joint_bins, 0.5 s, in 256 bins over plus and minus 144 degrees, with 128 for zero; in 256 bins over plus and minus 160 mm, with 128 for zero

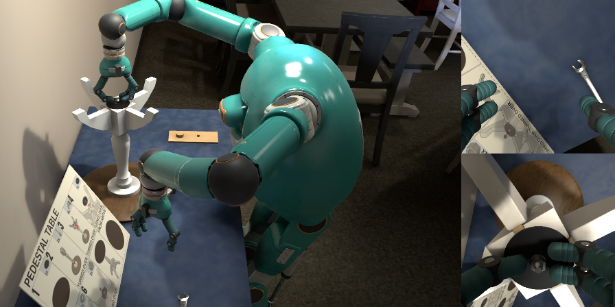R joints 108 49 -76 89 102 -92 -140, 503 -96 351, 1 -1 -100, -92 -40 0, 18, tips 0 -19 130, 12 16 131, -12 17 131. L joints 86 87 -91 127 83 -65 23, 362 302 173, 1 0 -100, -80 60 0, 82, tips 0 50 145, 12 -49 147, -12 -49 147. Torso joints 462. Base. Camera 278 1201 1059, -8 -82 -56, -100 5 7

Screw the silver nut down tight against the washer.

128 128 128 128 128 128 128 11 128 133 128 128 123 128 128 121 128 128 128 128 128 128 128 128 166 128 128 128 128 128 128 128 128 128 128 128 128 128
